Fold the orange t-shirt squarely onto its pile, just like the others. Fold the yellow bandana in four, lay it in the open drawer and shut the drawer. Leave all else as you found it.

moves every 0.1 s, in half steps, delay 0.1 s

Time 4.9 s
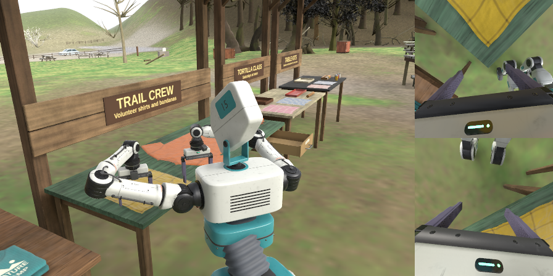C517 R485679645500600500406500466128e560624648 L416680591500600500594500534128e404620517

hold
L495494495500496500500
L486484485501488502500
L479476479501484504500
L476472475501482504500e503512481
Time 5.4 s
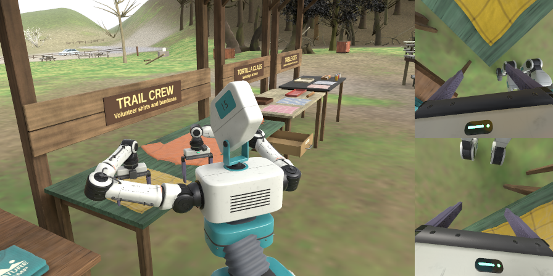C517 R485679645500600500406500466128e560624648 L413677588499600500591501541128e404622514

L473468472499478504500e511492474
L471466471499476504500e519478472
L468462467501476504500e528464467
L466460466502474506500e539450462
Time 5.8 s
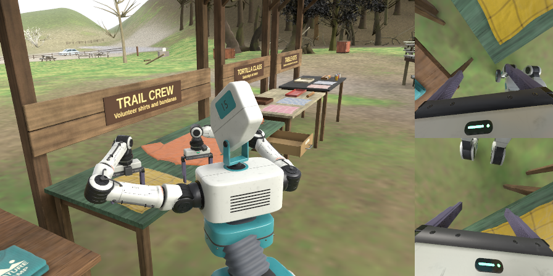C517 R485679645500600500406500466128e560624648 L407669582496600501582503556128e408619508

L465458464500472506500e540452466
L464458462500472506500e536462471
L462456461500470506500e542458472
L460454459502468506500e541460476
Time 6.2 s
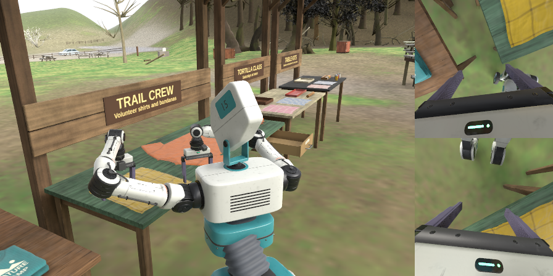C517 R485679645500600500406500466128e560624648 L399660573491600500568506573128e417609501

L459452457502468506500e534472480
L459452457500468506500
L459452457500468506500
L457450456500466508500
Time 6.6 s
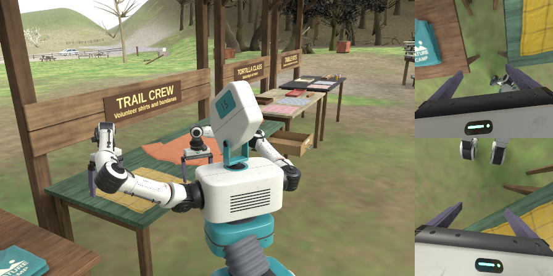C517 R485679645500600500406500466128e560624648 L390649564488599498547507588128e423604497

L456448454500466508500
L456448454500466508500
L456448454500466508500
L456448454502466506500
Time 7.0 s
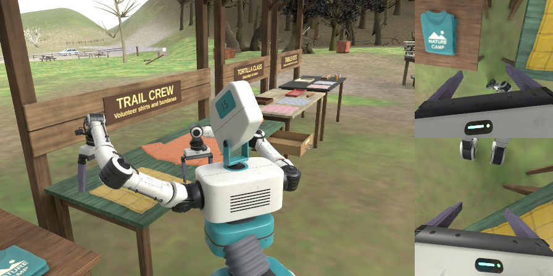C517 R485679645500600500406500466128e560624648 L380637554483598495522508597128e427599497

L456450454502464506500
L457450456500466508500
L458450456500466508500
L458450456500466508500
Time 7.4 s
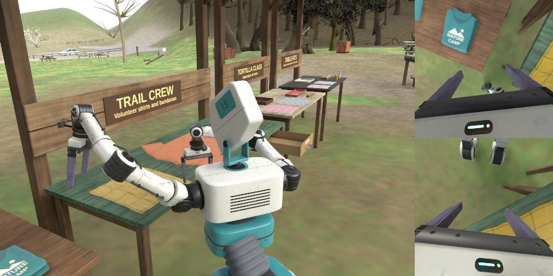C517 R485679645500600500406500466128e560624648 L370626544480598492494507600128e430595500

L458450456500468506500
L459452457500468506500
L461454459500470508500
L464456460500470508500
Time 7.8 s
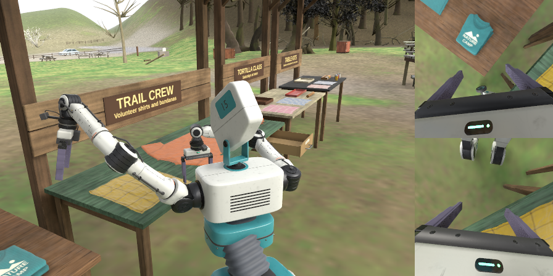C517 R485679645500600500406500466128e560624648 L361615534478597487470506595128e429590508

L464456462502472506500
L464458462500472506500
L470468469499478504500e490488559
L480478481501486504500e493492550
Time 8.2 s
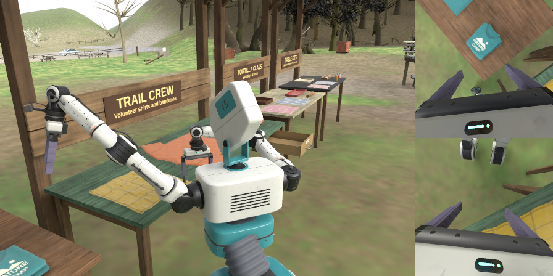C517 R485679645500600500406500466128e560623648 L354607526478596484451504587128e426587520

L487486485501488502500e493498541
L491500484501488498500e486502547
L489494484500490500500e481506557
L488478493498494507500e483508550
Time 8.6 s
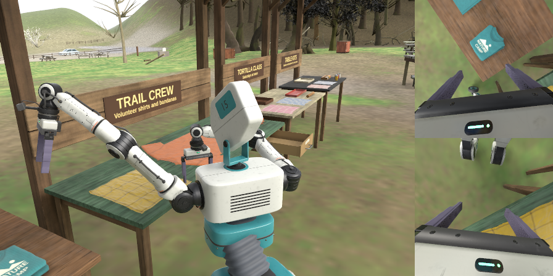C517 R485679645500600500406500466128e560624648 L352605522480596483444503583128e423588531

L494480502498498507500e492504525
L498494501
hold
hold
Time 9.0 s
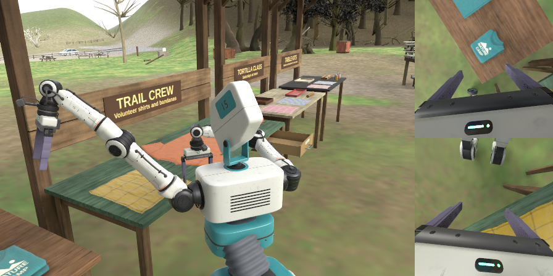C517 R485679645500600500406500466128e560624648 L351602522477596482443502582128e422589535

hold
R509498502 L510510507499504498500e536472467
R518498503502502499500 L519516517499510498500e556462439
R524496504502504501500 L528512525500516500500e548474435
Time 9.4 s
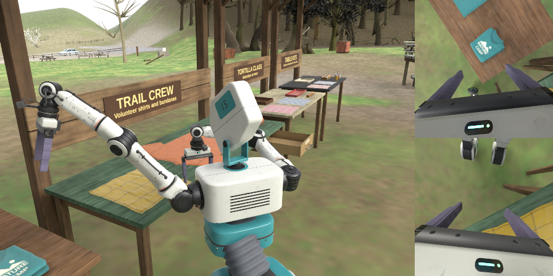C517 R487679645500600500406500467128e561623648 L353604524478596482446503584128e428585528

R529496506502504501500 L530520531499518498500e536488436
R533494507502504499500 L535528536499520496500e528496438
R538494508502504499500 L542530538499524496500e521506440
R540494508502504499500 L547532541500526494500e509516443
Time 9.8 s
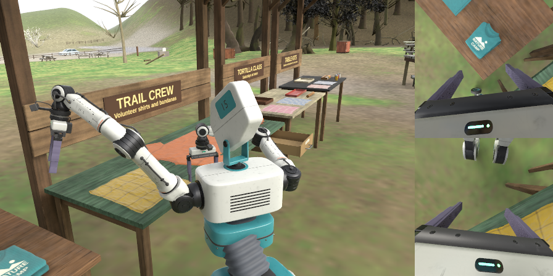C517 R494678647499600502405500470128e569623650 L361610532476596485460505591128e435583514

R542494509502506499500 L548536545500526494500e498522449
R544494508502506501500 L548538547500528494500e501520458
R546494510502504501500 L551540550498528492500e503514468
R551492511504506499500 L554540551498530492500e501512475
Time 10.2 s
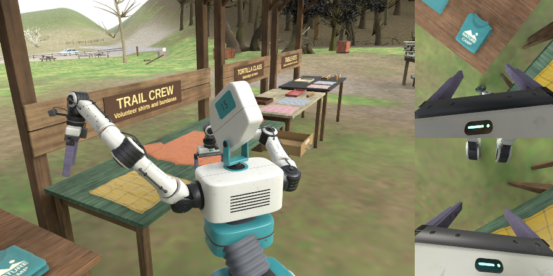C517 R504676649498600505404500473128e579622652 L372618542477597488480507598128e436587505

R551494511504506499500 L554542553500532492500e487524475
R550494509502506499500 L559544554500532492500e479530479
R553492510502506499500 L559544556500532492500
R555492512504506499500 L559544556500532492500
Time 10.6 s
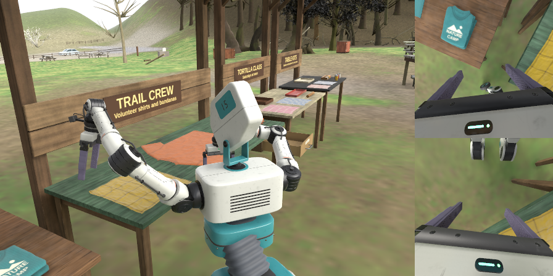C517 R516675651499600507402500478128e590622652 L384627554480598492505509599128e433592500

R555492512504506501500 L562544557500534492500
R555492512504508501500 L562546557500534492500
R555492512504508499500 L562546557500534492500
R555492512502506499500 L562546557500534492500
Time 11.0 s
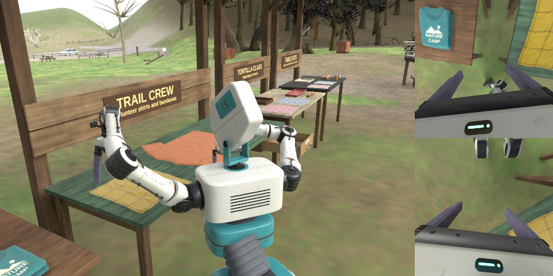C517 R528673654499599511401501483128e602622651 L398637567483599496531509595128e430594501

R555492512502506499500 L562546557500534492500
R557492511504506499500 L562544557498534494500
R555492510504506501500e551498482 L561544556498534494500e486492531
R553492510504506501500 L559544556500532492500e486492533
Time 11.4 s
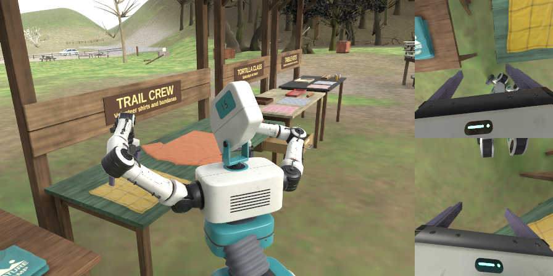C517 R541671656499599514401500488128e614623648 L412648580487599498555509583128e426594507

R553492510504506499500 L559542554500532492500e484496538
R551492511502506499500 L556542553500532492500e469508544
R551494511502506499500 L556540551500530492500e467508547
R548494509504506499500 L553538549500528494500e482498549
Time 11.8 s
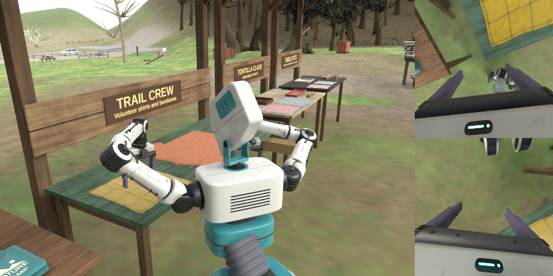C517 R552669658499599516400500492128e625625643 L425657591492600500574506567128e421593517

R546494510504506501500 L553536548500528494500e491494548
R544494508502506501500 L550536544500528494500e482504553
R542492509502506499500 L545534541500526494500e482506553
R538494508502504499500 L540532539500522494500e493500548
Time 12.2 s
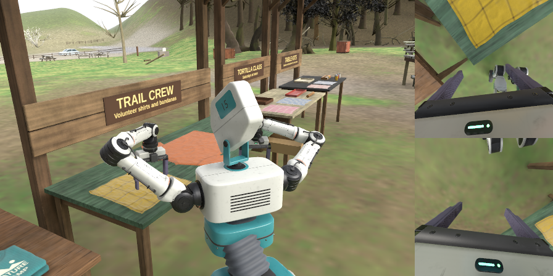C517 R562668660499598519400500497128e633627638 L436665601497600500587503550128e418593529

R535494507502504499500 L539528537501520496500e491506548
R533494507502504499500 L536524533501520496500e486512547
R529496506502504499500 L531524529501518496500e491510542
R522498504 L525518522501514498500e492510531
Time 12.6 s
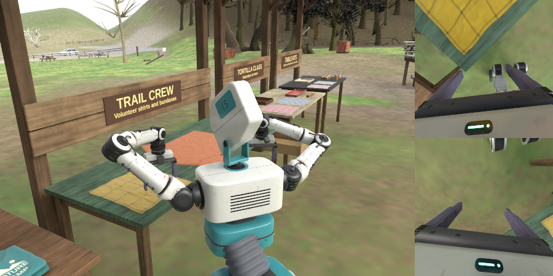C517 R569667662500598520400500500128e638629635 L444671609499600500593501536128e416594539

hold
hold
R499500498502500499500
R500500500 L500500500
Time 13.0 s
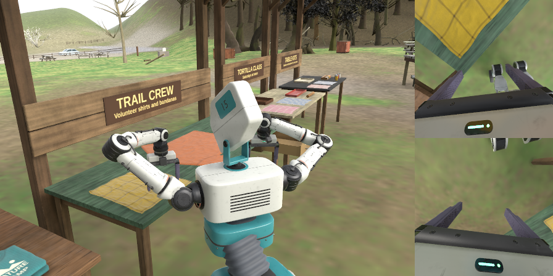C517 R571667662500598521400500500128e639629634 L445672610500600501594500534128e416595541

hold
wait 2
R500494500 L500494500
R500484500e500484500 L500482500e501482502
R500470500e500468500 L500470500e499466502
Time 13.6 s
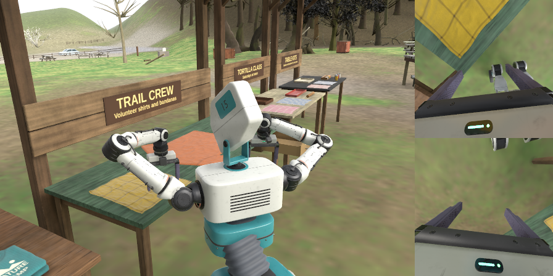C517 R571666662500598521400500500128e639628634 L445671610500600500594500534128e416593541

R500460500e500458500 L500460500e499458502
R500452500e498454501 L500452500e502456499
R500448500e498454501 L500448500e504456499
R500454500e498458501 L500454500e502458499
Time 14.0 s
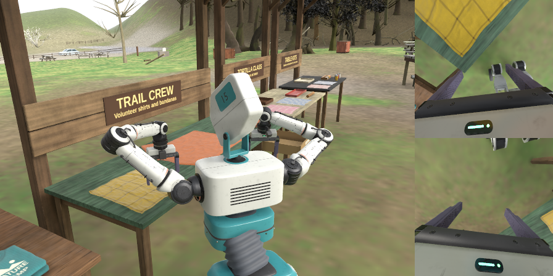C517 R571656662500598521400500500128e638618634 L445661610500600501594500534128e416584541

R500456500e498458501 L500456500e501460502
R500458500e500458500 L500458500e501460502
R500460500e500460500 L500460500e501460502
R500462500e500460500 L500462500e501460502
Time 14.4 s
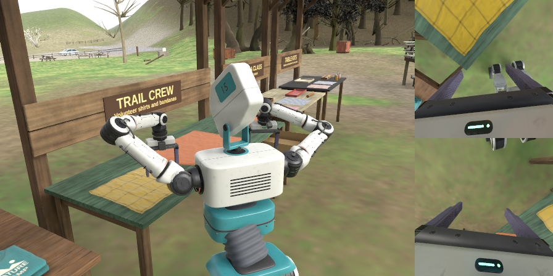C517 R571646662500598521400500500128e638608634 L445651610500600501594500534128e416575541

R500462500e500460500 L500462500e501460502
R500460500e500460500 L500462500e501460502
R500462500e500462500 L500462500e501460502
R500462500e500460500 L500460500e501460502
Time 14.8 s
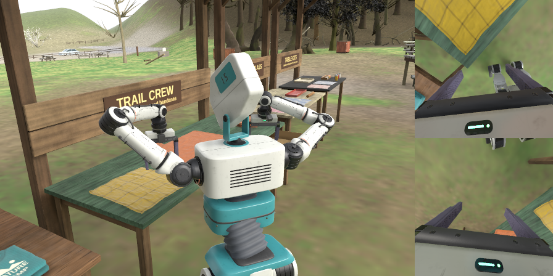C517 R571637662500598521400500500128e638600634 L445642610500600501594500534128e416566541

R500462500e502460499 L500462500e501460502
R500468500e502462499 L500470500e499462502
R500482500e504474499 L500482500e497472503
R500494500 Le499488502
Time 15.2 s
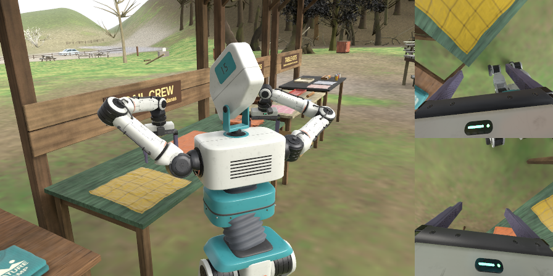C517 R571629662500598521400500500128e639592634 L445635610500600501594500534128e416558541

hold
hold
hold
hold
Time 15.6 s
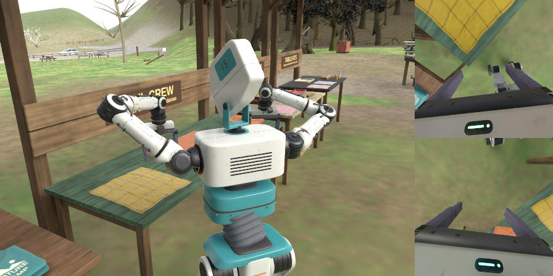C517 R571629662500598521400500500128e639592634 L445634610500600501594500534128e416558541

B500500499
B500500494
B500500485
B500500476
R502500499 B500500467
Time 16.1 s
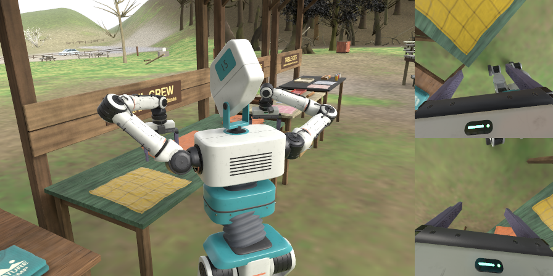C517 R574629661501598521400500503128e642592630 L447634613500600501595500531128e416557546

B500500458
R502500499 B500500450
L502498501 B500500444
R502500499 B500500438
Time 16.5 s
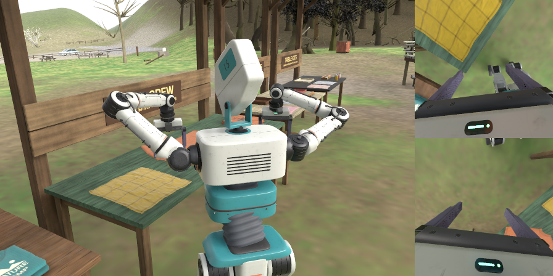C517 R590629654504598521401500517128e654592612 L457634624500600500598500518128e417557564

B500500432
L500500500 B500500428
B500500425
B500500422
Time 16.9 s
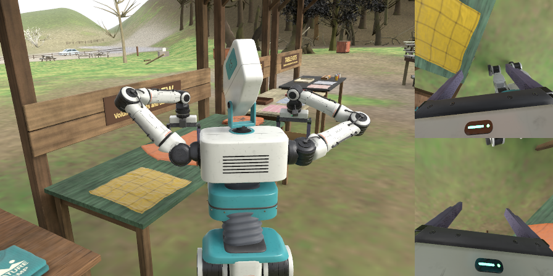C517 R612629640508598520407500538128e665592584 L476634639500600500600500496128e424557590

B500500421
B500500421
B500500422
B500500424
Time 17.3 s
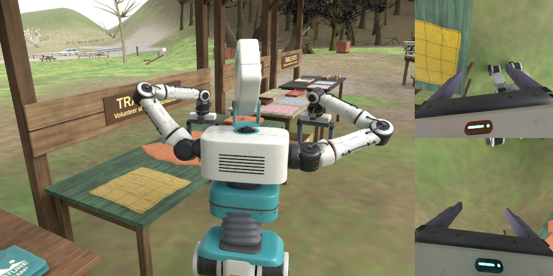C517 R632629619512598517419500559128e671592551 L500634650500600500596500472128e438557615

B500500427
B500500432
L500500500 B500500437
B500500443
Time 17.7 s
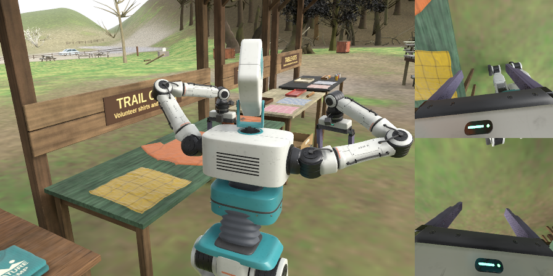C517 R646629595516598514434500575128e669592522 L524634655500600500587500451128e455557635

B500500450
B500500457
L498500501 B500500466
B500500475
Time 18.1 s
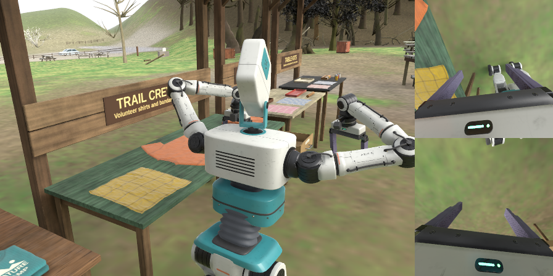C517 R652629578518598512446500584128e664592504 L540634656500600500579500439128e467557645

B500500484
R499500502 L498500501 B500500492
B502500498
B507500501
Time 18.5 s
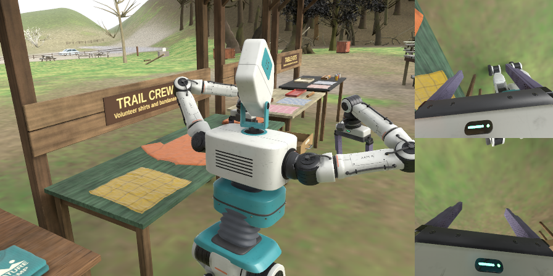C517 R653629574518598511450500586128e663592501 L545634656500600500577500436128e470557647

R501500502 L500500500498500501500 B514500502
B521500503
B527500503
B532500504
